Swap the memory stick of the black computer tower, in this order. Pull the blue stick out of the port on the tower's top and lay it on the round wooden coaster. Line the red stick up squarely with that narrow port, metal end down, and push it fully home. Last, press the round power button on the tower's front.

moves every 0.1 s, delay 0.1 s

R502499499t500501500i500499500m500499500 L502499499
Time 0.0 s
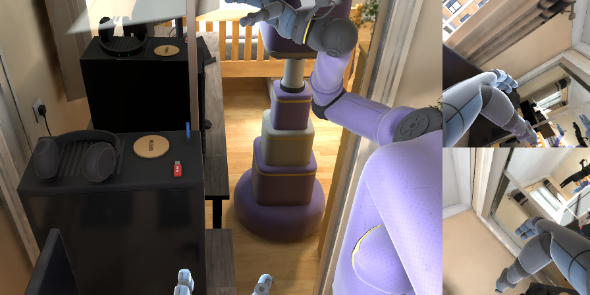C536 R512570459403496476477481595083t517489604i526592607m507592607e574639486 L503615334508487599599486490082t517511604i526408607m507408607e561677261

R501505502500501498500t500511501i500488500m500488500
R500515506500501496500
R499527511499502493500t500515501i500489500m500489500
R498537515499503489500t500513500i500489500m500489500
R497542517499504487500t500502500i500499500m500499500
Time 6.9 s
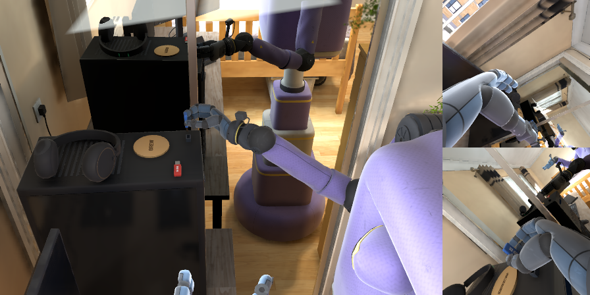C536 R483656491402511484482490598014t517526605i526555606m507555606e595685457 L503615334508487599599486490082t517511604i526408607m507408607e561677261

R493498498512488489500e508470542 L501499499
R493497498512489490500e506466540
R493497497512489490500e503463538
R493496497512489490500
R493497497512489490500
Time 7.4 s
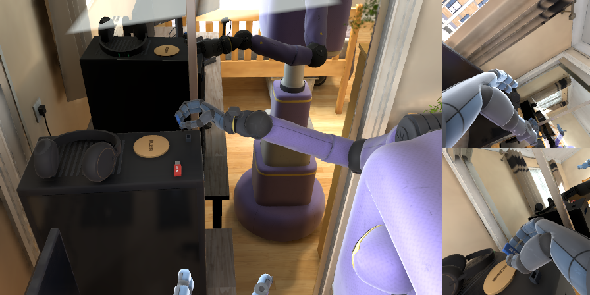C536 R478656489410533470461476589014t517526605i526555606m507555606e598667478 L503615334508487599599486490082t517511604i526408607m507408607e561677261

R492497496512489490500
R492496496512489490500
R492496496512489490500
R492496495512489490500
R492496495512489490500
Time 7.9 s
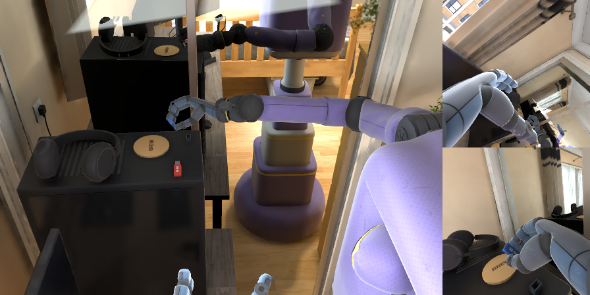C536 R473657487426556463439468572014t517526605i526555606m507555606e594641490 L503615334508487599599486490082t517511604i526408607m507408607e561677261

R493497496512489490500e484470505
R493497496512489490500e483487500
R492498494512488489500e481501496
R492497493512488489500
R492498491512488490500
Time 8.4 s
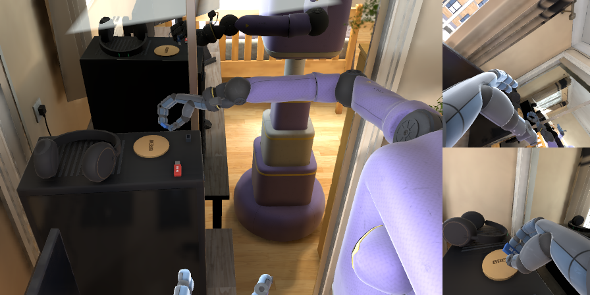C536 R469657486446576464420468551014t517526605i526555606m507555606e585634491 L503615334508487599599486490082t517511604i526408607m507408607e561677261

R492498492512488490500
R491498492512488490500
R491497493512489490500
R492498493513489490500
R492498493513488490500
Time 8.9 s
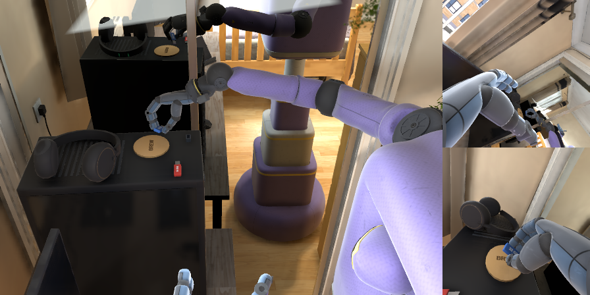C536 R464657484469591474407476527014t517526605i526555606m507555606e571637485 L503615334508487599599486491082t517511604i526408607m507408607e561677261

R492498493512488490500
R492498493512489490500
R493502494512489490500
R495509495512490491500
R498514496511491492500
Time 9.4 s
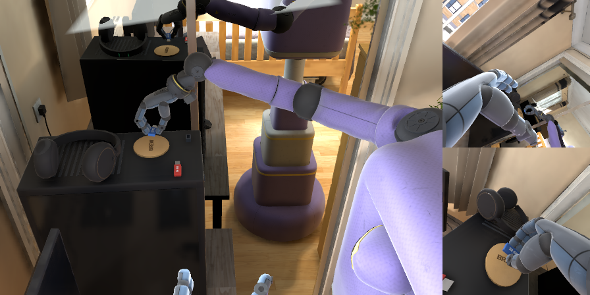C536 R459659482493599492400493501014t517526605i526555606m507555606e557634477 L502615334508487599599486490082t517511604i526408607m507408607e561677261

R500515497508493494500
R501510498505496496500
R502504499
hold
Rt499507498
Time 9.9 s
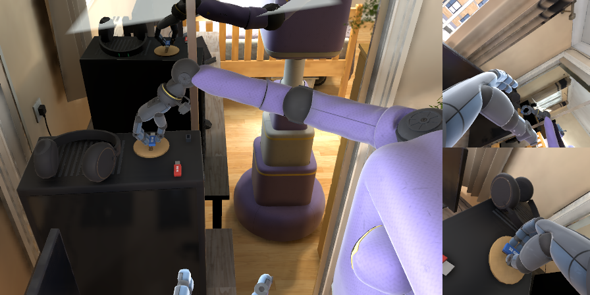C536 R459665482500600500400500494014t517526605i526555606m507555606e554635475 L503615334508487599599486490082t517511604i526408607m507408607e561677261

hold
hold
hold
R501498498
hold
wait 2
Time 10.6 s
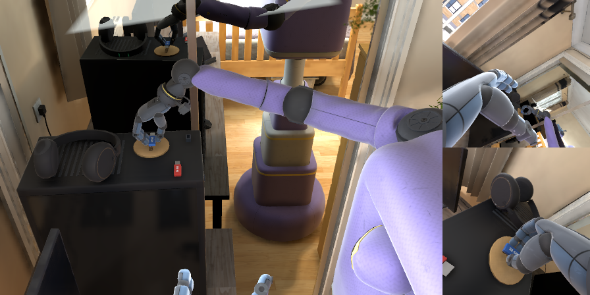C536 R459665481500600500400500494014t516526605i526555606m507555606e553635475 L503615334508487599599486490082t517511604i526408607m507408607e561677261

R502499499
R502501499t501507499
R502503499
R502503499
R501503499
R501503498
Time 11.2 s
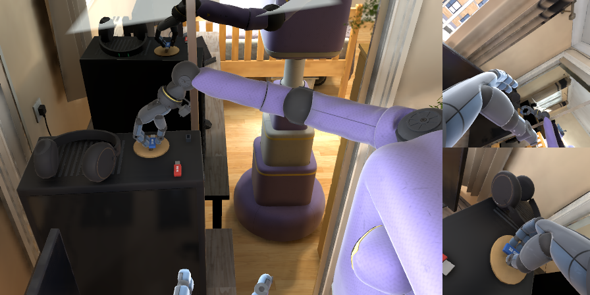C536 R459667482500600500400500494014t517526606i526555606m507555606e554635475 L503615334508487599599486490082t517511604i526408607m507408607e561677261

R502504498
R502503499
R502502499
R502503499
R502498499
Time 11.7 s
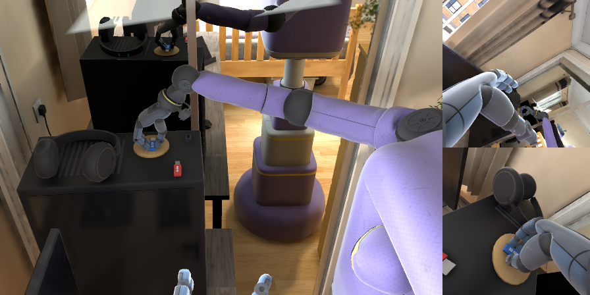C536 R459669481500600500400500494014t517526606i526555606m507555606e554636475 L503615334508487599599486490082t517511604i526408607m507408607e561677261

hold
hold
hold
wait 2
Rt501506498
Rt500503499i500498499m500499500
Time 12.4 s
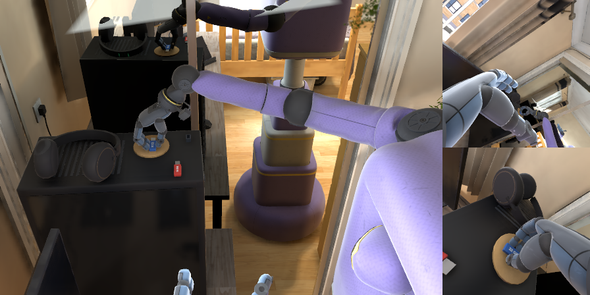C536 R459669481500600500400500494014t517526606i526555606m507555606e554636475 L503615334508487599599486490082t517511604i526408607m507408607e561677261

Rt500499500i500501500m500501500
Rt500497500i500503500m500503500
Rt500496500i500505500m500505500
Rt500493500i500506500m500506500
Rt500495500i500504500m500504500
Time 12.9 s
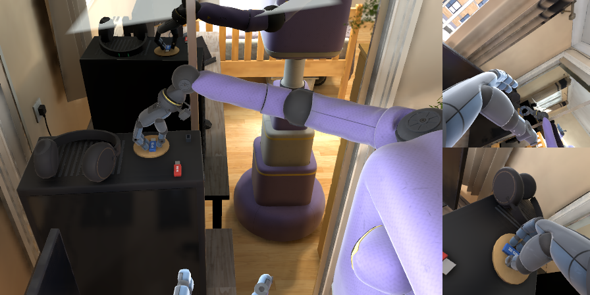C536 R459669481500600500400500494023t517521606i526560606m507560606e554636475 L503615334508487599599486490082t517511604i526408607m507408607e561677261

hold
Rt500499500
R502491498
R503482497
R511481487
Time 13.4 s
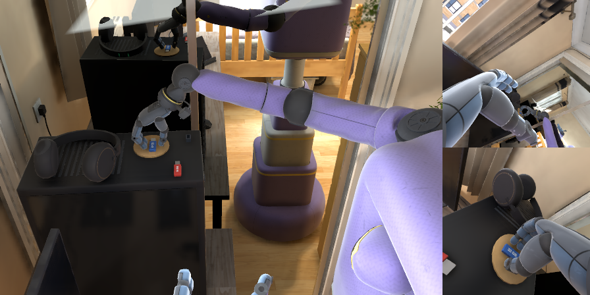C536 R459665481500600500400500494028t516518606i526562606m507562606e554635475 L502615334508487599599486490082t517511604i526408607m507408607e561677261

R522488474
R529495466
R531497464
R530500464
R527502466
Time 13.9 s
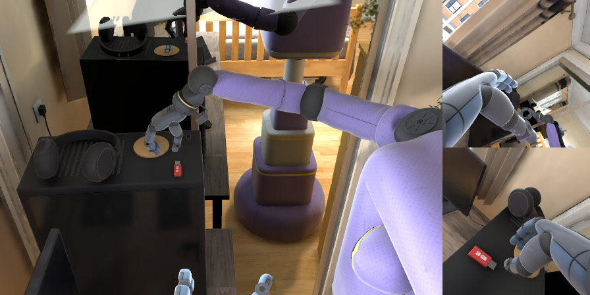C536 R474663463500600501400500494028t516518606i526562606m507562606e566637483 L503615334508487599599486490082t517511604i526408607m507408607e561677261

R519506476
R510511489
R504509496
R502504498
hold
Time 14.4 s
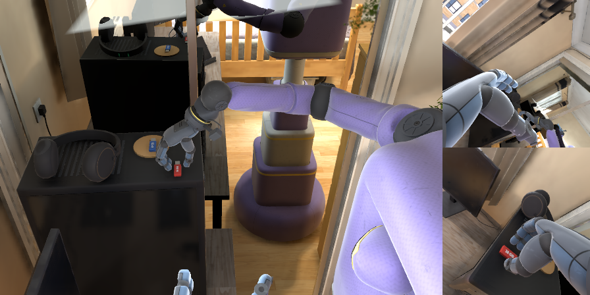C536 R477667458500600500400500494028t516518606i526562606m507562606e569638484 L502615334508487599599486490082t517511604i526408607m507408607e561677261

hold
R501498499
R501500499500499500500
R501502498
R501504498500499500500
R501504499
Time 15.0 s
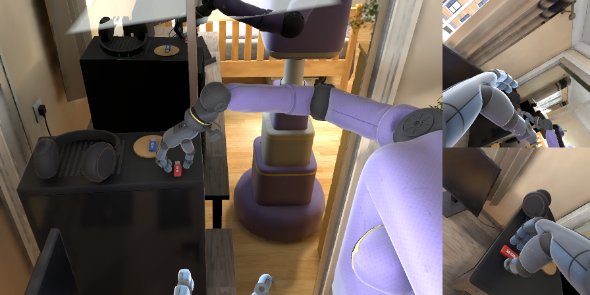C536 R477669458500600500400500492028t516518606i526562606m507562606e569638484 L503615334508487599599486490082t517511604i526408607m507408607e561677261

R502504499
R502503499
R501503499
R501504499
R502498499
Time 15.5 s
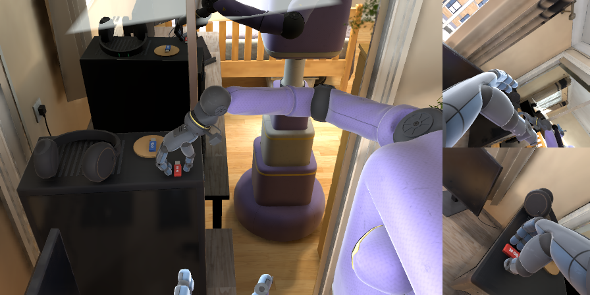C536 R477670458500600500400500492028t516518606i526562606m507562606e569639484 L503615334508487599599486490082t517511604i526408607m507408607e561677261

hold
hold
hold
hold
hold
R501500499
